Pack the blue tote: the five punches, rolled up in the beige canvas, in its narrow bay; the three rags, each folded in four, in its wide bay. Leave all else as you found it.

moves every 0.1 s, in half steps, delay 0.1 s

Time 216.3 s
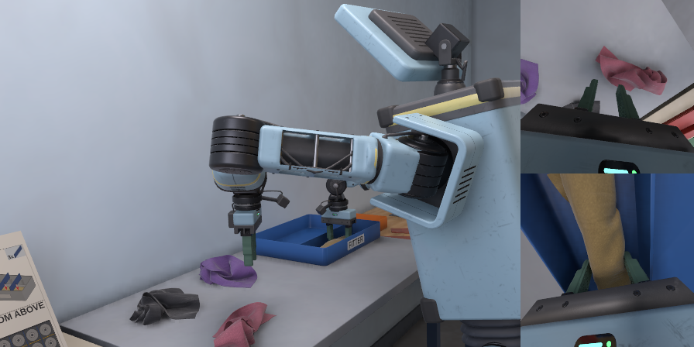C508 R560636717500600499420501560055e626552691 L488603571500600500485500401035e488527498

hold
R503500500
hold
R500494500
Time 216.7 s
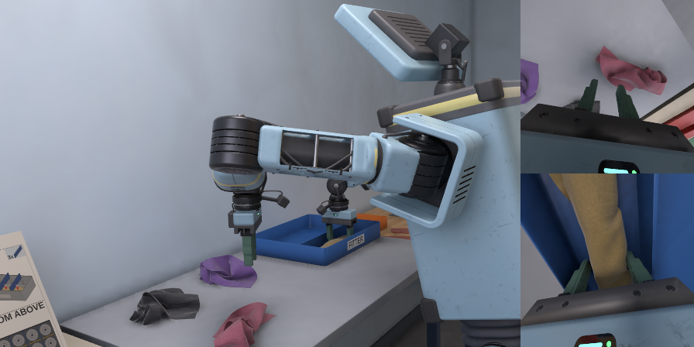C508 R560636716500600499420501560062e626552692 L488603572500600500485500401035e488527498

R500488500
R500478500
R500468500e505478503
R500456500e507472505
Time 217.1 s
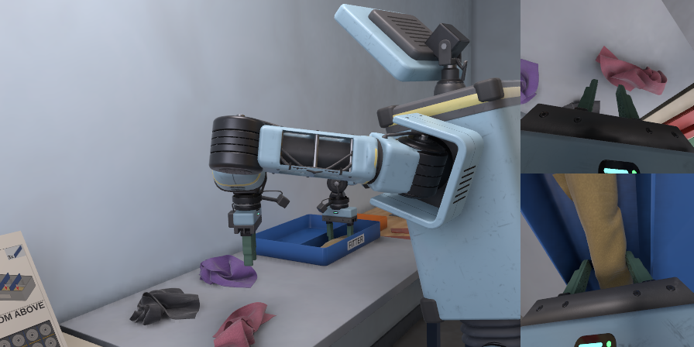C508 R560634716500600499420501560062e627551692 L488603572500600500485500401035e488527498

R500448500
R500438500
R500436500
R500458500
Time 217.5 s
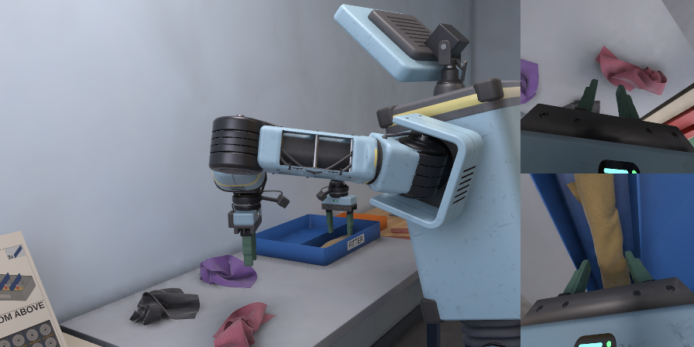C508 R560623716500600499420501560062e630545693 L488603572500600500485500401035e488527498

hold
hold
hold
B501500500
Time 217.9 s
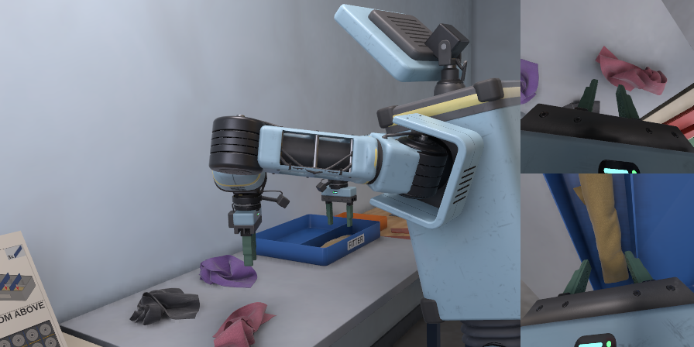C508 R561617716500600499420501560062e631542693 L488603572500600500485500401035e488527498

B510500500
B523500500
B534500499
B533500499
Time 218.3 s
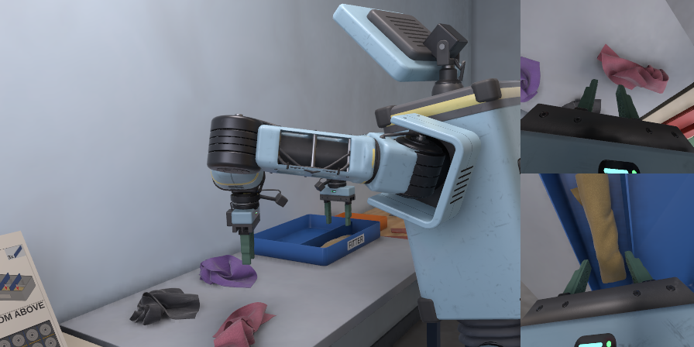C508 R558616718500600500420500560062e627542696 L485603573500600501485501401035e485527500

B521500500
hold
hold
R506494495
